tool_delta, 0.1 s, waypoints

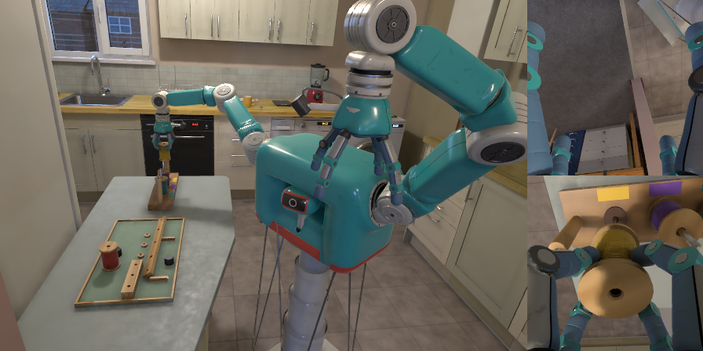R -426 508 1455, -1 100 1, -66 0 -75, 38, tips 0 -25 122, 26 0 122, 0 26 122, -25 0 122. L 145 199 464, 0 100 0, -64 0 77, 126, tips 0 73 123, 73 0 123, 0 -73 123, -73 0 123. Base. Camera 703, 2 39 92, 100 -5 0

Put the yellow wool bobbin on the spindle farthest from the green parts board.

R500500521502500501486t500515494i478500490m500478490r522500490 L500500500500500500500 B500500501
